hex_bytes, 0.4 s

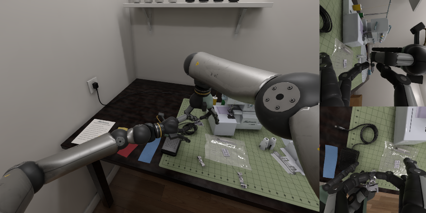R 173 418 534, 7 99 14, 100 -7 2, 11, tips 0 -16 130, 23 79 145, 0 13 132, -23 77 145. L 143 414 506, 93 5 38, 10 -99 -12, 15, tips 0 17 144, 23 -100 131, 0 -15 147, -23 -100 131. Camera 594, 0 55 84, 100 0 0

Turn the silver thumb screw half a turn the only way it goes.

800800800800800800FFF8008008008008008008008008008008008008047FB80A7FE8037F4E8A8007DE80180081281180082B7FF800800800
